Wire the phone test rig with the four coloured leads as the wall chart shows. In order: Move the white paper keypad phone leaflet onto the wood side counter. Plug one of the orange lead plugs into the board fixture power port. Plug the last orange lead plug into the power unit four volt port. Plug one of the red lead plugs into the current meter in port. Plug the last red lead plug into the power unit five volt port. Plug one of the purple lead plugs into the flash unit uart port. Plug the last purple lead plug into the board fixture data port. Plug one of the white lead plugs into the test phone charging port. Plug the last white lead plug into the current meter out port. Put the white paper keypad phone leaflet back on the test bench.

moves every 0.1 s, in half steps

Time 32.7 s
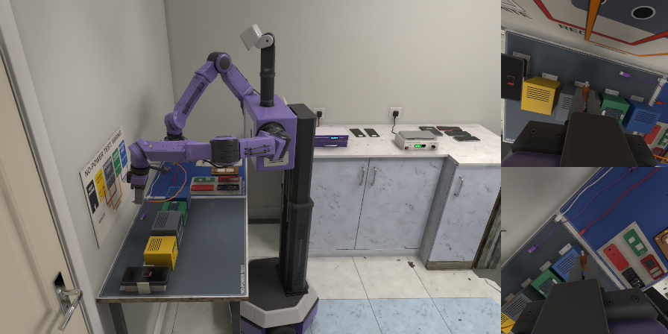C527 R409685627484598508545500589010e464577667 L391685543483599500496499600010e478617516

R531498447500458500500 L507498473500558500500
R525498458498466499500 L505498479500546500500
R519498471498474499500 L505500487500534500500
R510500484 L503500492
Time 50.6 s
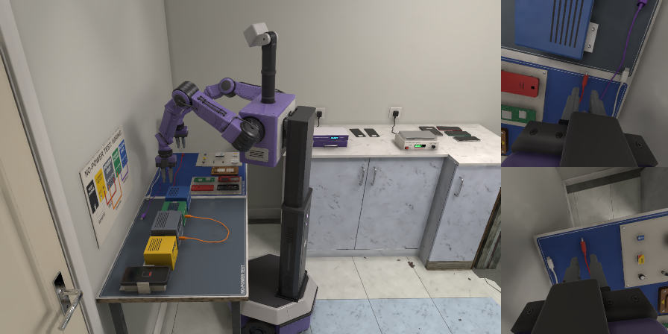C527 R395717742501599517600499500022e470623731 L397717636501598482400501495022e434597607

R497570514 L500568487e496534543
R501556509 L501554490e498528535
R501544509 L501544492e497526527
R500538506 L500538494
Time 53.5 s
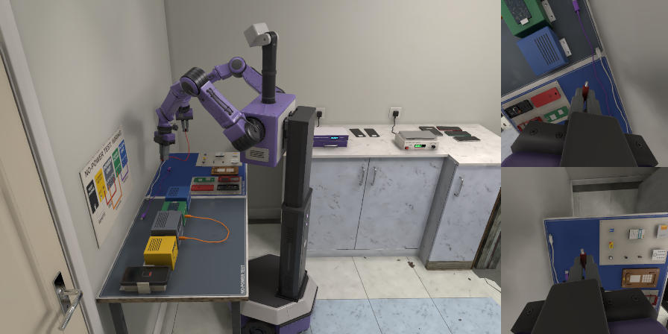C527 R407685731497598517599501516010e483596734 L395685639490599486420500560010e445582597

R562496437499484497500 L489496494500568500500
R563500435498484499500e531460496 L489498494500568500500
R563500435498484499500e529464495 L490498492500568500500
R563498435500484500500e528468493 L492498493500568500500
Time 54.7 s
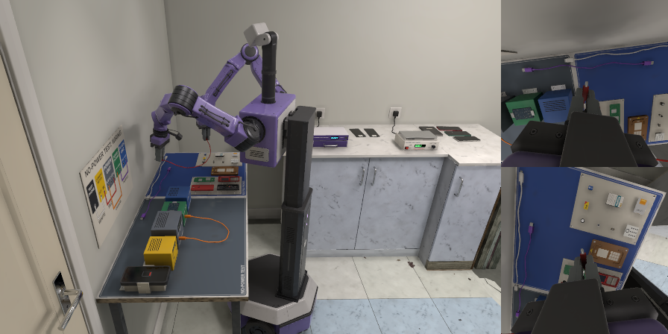C527 R440685697492598516589500545010e497578726 L390685635484599506534500594010e438592569

R560500436498484499500e515482480 L493498491500568500500
R562498437498484499500e515484480 L494500494500568500500
R559498440498486499500e515484480 L496498494500564500500
R553498444500486500500e512486477 L496498494500558500500
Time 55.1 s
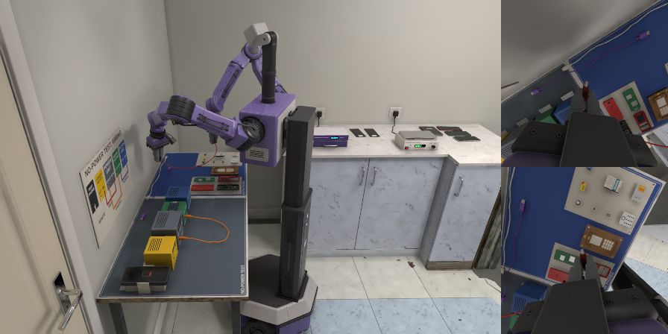C527 R450684687491598515585500552010e500574722 L389685634487599511565500576010e436598562

R543498456500490500500 L498498495500546500500
R532500469500492500500 L497500497500534500500
R519500483 L498500499500520500500
hold
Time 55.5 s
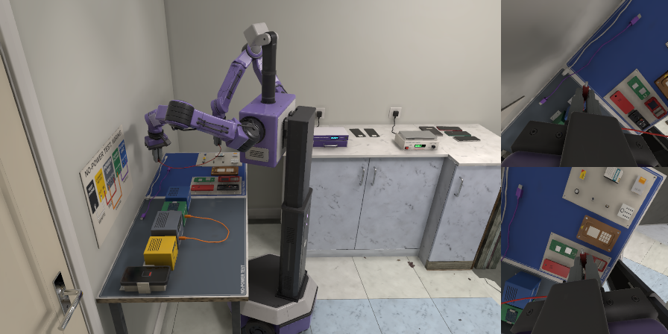C527 R456684681489598515582500557010e502573719 L388684633490599514581500558010e436601559

hold
hold
hold
hold
B500500505
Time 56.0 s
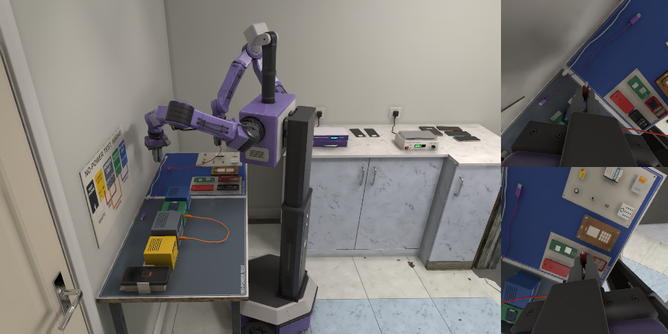C527 R456684680490598514582500557010e502573719 L388684633490599514582500557010e435601559

B500500513
B500500524
R499500497 L499500496 B500500534
B500500544
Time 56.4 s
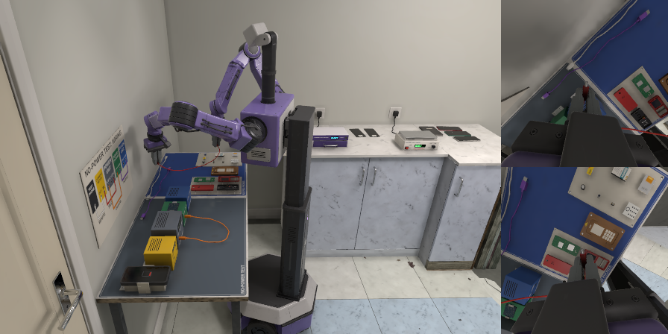C527 R454684676489598513579500562010e497573717 L389684625490599513578500563010e441601553

B500500552
B500500559
L503500499 B500500565
B500500571
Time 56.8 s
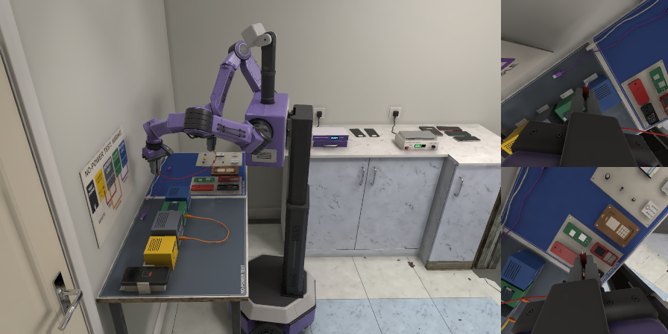C527 R448684662487598512567500574010e484573709 L394684600488599511566500575010e457601539

R501500498500498500500 B500500576
L501498498 B499500579
B499500581
B500500581
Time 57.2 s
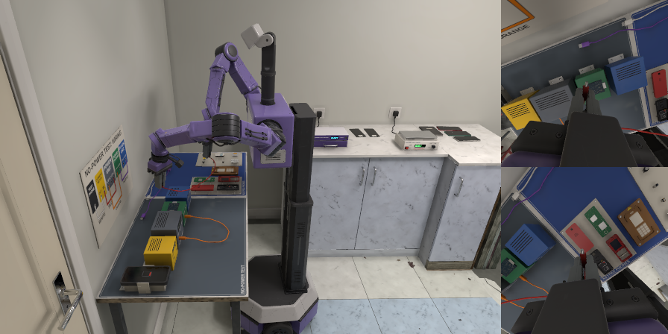C527 R445684642484598508547500588010e469573697 L407684569485599508547500588010e483601524

B500500581
L500500500 B500500579
B500500576
B500500572
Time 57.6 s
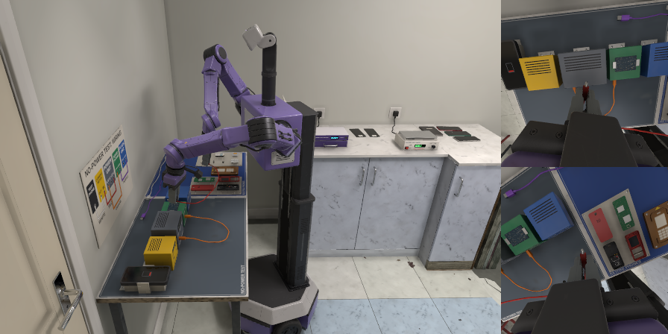C527 R447684624483598505527500596010e457573680 L424684545484599505528500596010e511601516

B500500567
B500500560
B499500552
L499500504 B499500543
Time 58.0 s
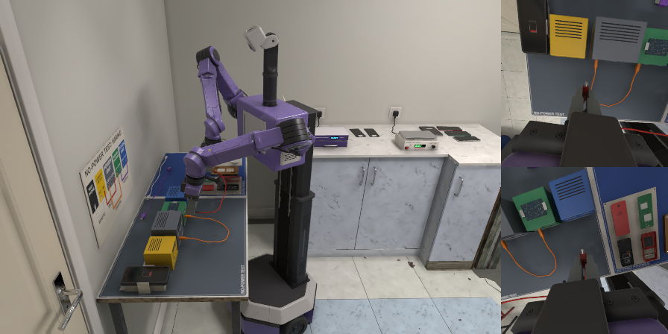C527 R452684606482598501507500600010e451573666 L447684524483599501507500600010e534601514

B500500535
R499500504 B500500525
L497500501 B500500515
R499500504501502498500 L496500501 B500500506
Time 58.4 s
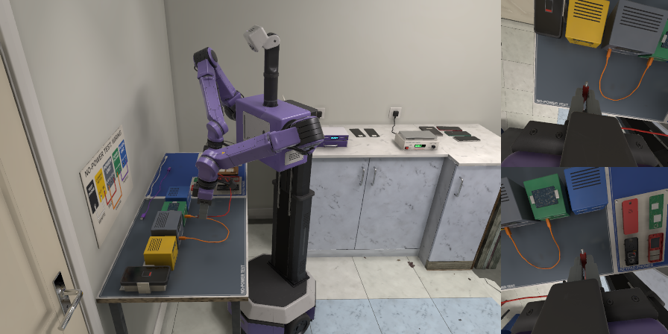C527 R455684600482598500499500600010e449573660 L456684518483599500499500600010e544601515

hold
hold
hold
hold
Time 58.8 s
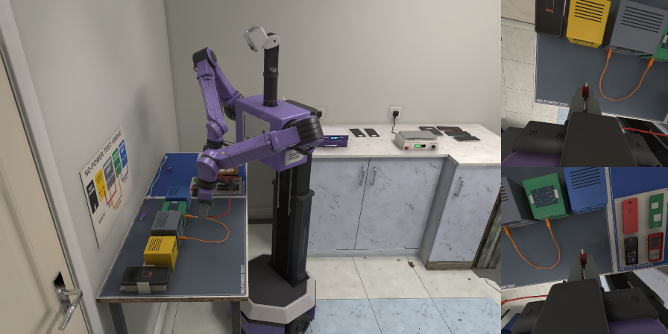C527 R455684601483599500499500600010e449573660 L456684518483599500498500600010e544601515

R499502496 L500502500
R495510479 L494508500
R489518458 L487518502
R482528436 L480528502
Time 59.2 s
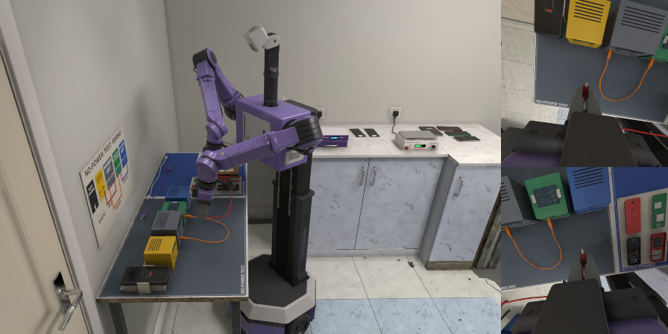C527 R455685599483599500499500600010e448574656 L455685518483599500498500600010e542602515

R477536420 L477536500
R475538413e485548427 L475538500
R477538409 L474538502
R476538411 L473538503499500502500
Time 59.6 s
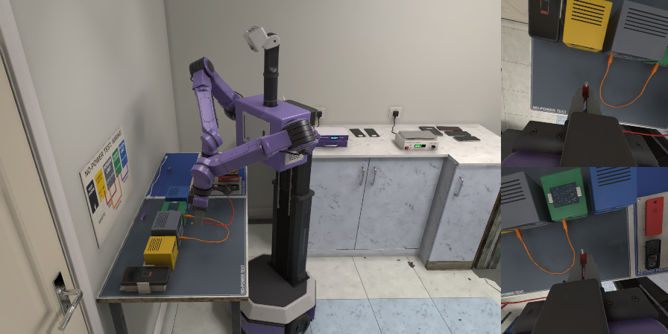C527 R450692583483599501499499600010e446582644 L451692518484599500498500600010e536604515

R476540411 L473538503
R474540410 L473538503
R476540411e493568440 L474540502
R478548416 L476548502
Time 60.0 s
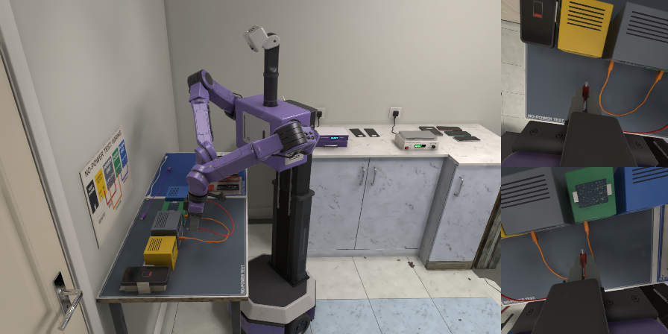C527 R446700567483599501499499600010e446593632 L446699519483599500499500600010e530607516

R481560428 L480560502499500502500e469536498
R486576450497498501500e487580457 L487576502
R490586473e474584472 L491586501
R493586489e468580482 L494586500
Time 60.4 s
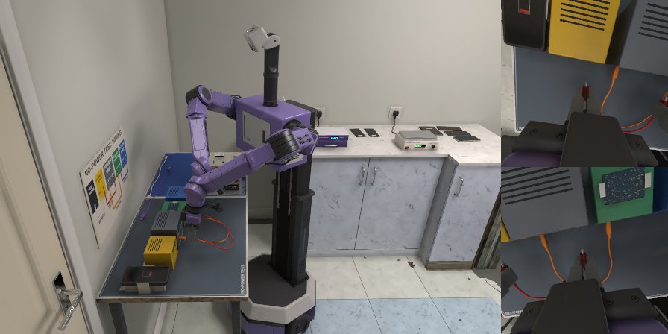C527 R443712557483599501499499600010e443607623 L443712519483598500499500600010e524614516

R491578497e479564488 L491576501
R481552500e485542495 L481550500
R472526501 L472526501
R468506501 L470506502
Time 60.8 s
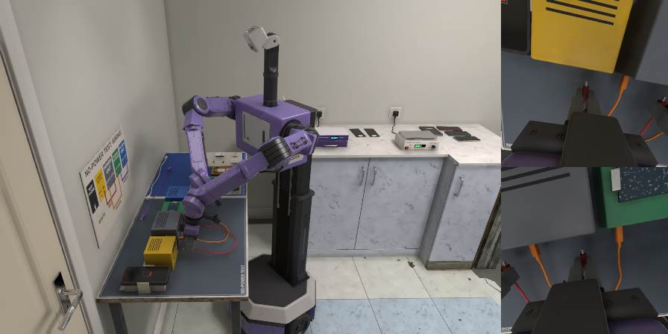C527 R440723556483599500499500600010e440617622 L440722519483598500499500600010e518620517

R472502501 L474500502
R482500502 L483498500
hold
hold
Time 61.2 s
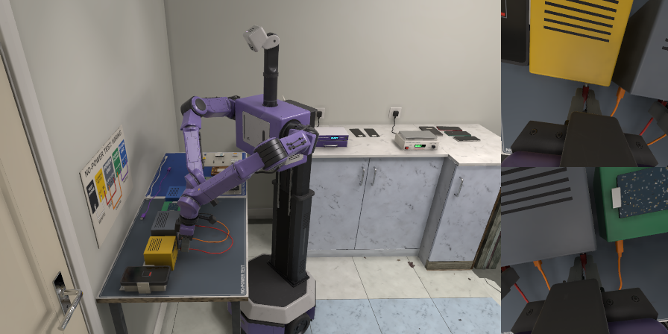C527 R436723557483599500499500600010e438617623 L436723519483598499499500600010e516621518

hold
hold
hold
R492500497 L494500500
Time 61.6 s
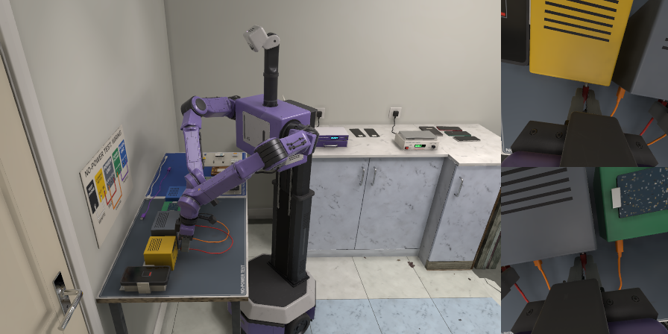C527 R436723557483599500499500600010e438617623 L436723519482598499499500600010e516621518

R487500495 L487500500
R482500498 L483500500
R481500500 L481498500
R480500502 L481498500
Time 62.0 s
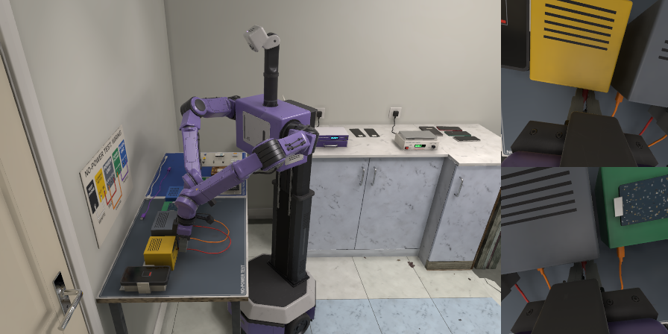C527 R434723556483599500499500600010e438618623 L434723519483599499499500600010e514622519

R479500499 L478500501
R475500500 L475500500
R471500498 L473500499
L475500500
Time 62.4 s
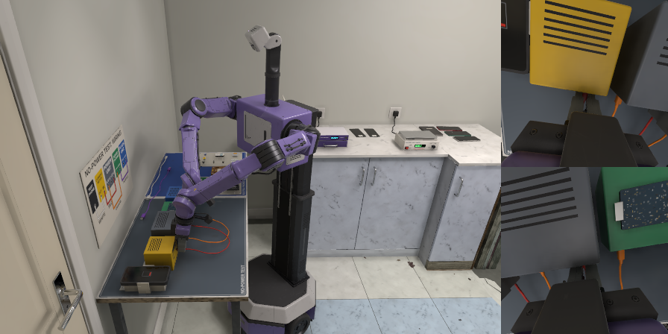C527 R433723556484599500498500600010e437619624 L433722519484599500499500600010e512624520

R475500498
hold
hold
hold
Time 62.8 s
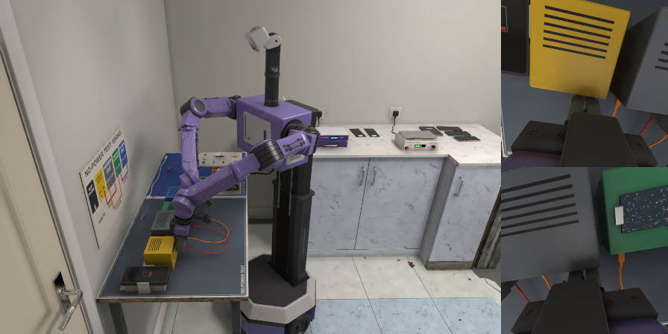C527 R432723556484599500498500600010e436619624 L432722519484599499499500600010e511624520

R494500500 L494500500
R502500501 L501500503
R504500501
L501500503
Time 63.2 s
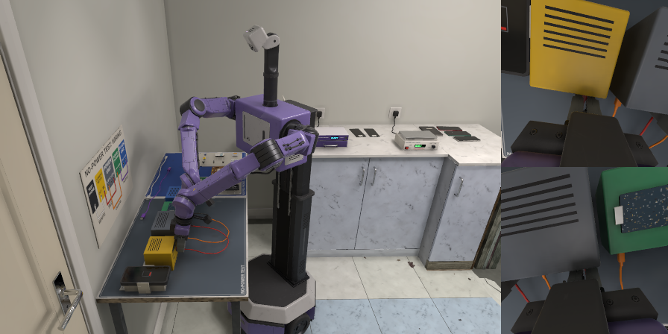C527 R432723556483599500499500600010e437618624 L432723519483599499499501600010e512623520

L501500503
R504500501 L502500501
hold
R504500501500500500512 L502498501502500501512
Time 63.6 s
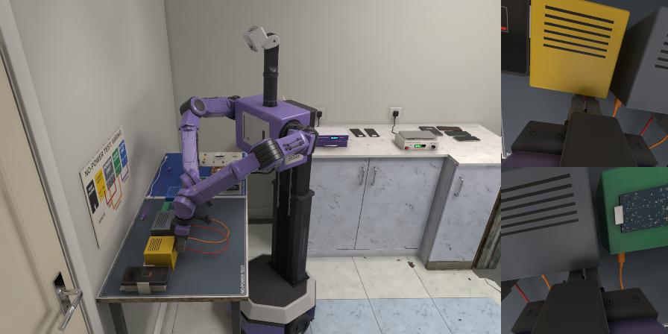C527 R432723556483598499498500600010e437618624 L432723519482598499499500600010e512623519

hold
hold
hold
L499500502
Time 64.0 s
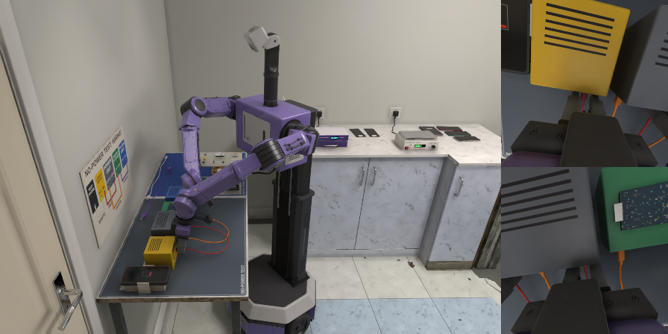C527 R432723556483598500498500600022e438618623 L433722519482598500499500600022e513623519

hold
R497500501 L497500501
hold
hold
hold
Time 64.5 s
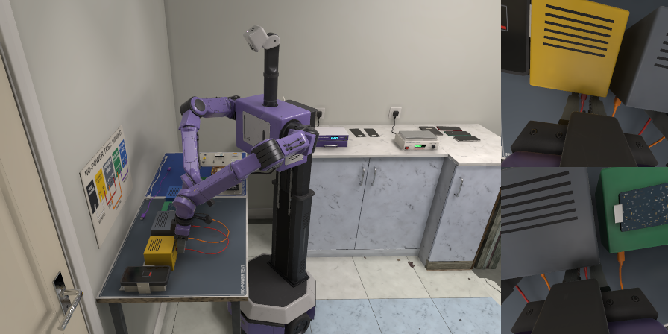C527 R432723556483598500498500600022e437618623 L432722519482598500499500600022e513623519

R502474501e495486509 L502476501
R502448501e493472514 L502450501
R501414503500502500500e494450523 L504416501500498500500
R501400509500506500500e498438529 L506400502498492499500
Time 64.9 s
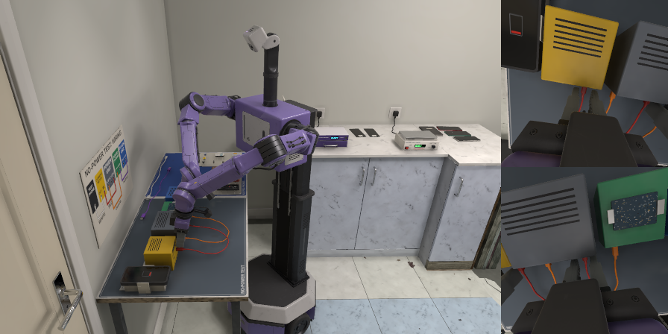C527 R432713556483598499499500600022e437613626 L433713519482598500498500600022e515619519

R490402522500512500500e496434537 L505402504500480500500
R479420537503520499500e492442542 L502420505501464498500
R465450551503528499500e487454542 L498452506501450498500
R456478559501534498500e484466539 L494480506501442498500
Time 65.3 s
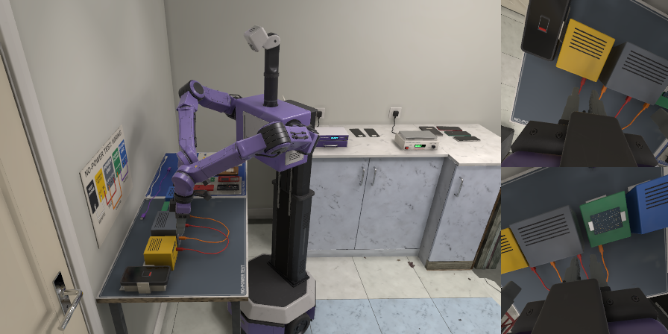C527 R428700563483599502512500599022e435603633 L433700520483598496475500597022e518609521

R450496565500536500500e482474538 L492496506500436500500e476476527
R450502565500536500500e483478536 L494500506500436500500e473478529
R452502566502536501500e483482536 L495502507500434500500e472480533
R452502566502536501500 L495502509500436500500e469480536
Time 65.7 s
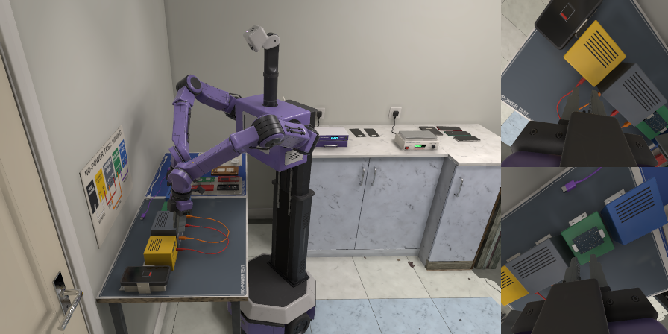C527 R419700575484599506534500594022e432598640 L432700521486598490439500579022e513604526

R452502566502536501500 L495502509500436500500e468484538
R452502566500536500500 L495502509500436500500e468486538
R452504566500536500500 L495502509500434500500e470488538
R452502566500536500500 L497502508500434500500e469492536
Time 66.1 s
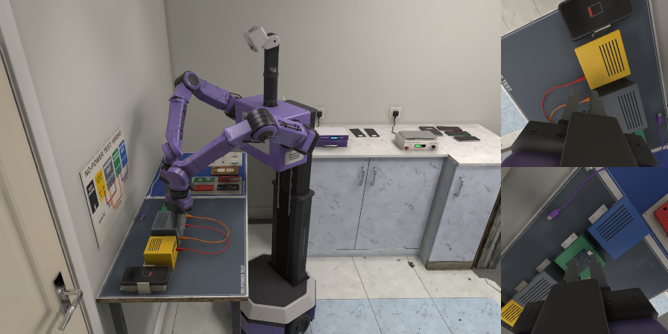C527 R411701587485599509554500584022e429596647 L431701522491598485413500549022e507602533

R452502564502536501500 L497504508500436500500e470494536
R452502564502536501500 L497502509500436500500e471498534
R452502564500536500500 L497502509500436500500
R452502566500536500500 L497502509500436500500
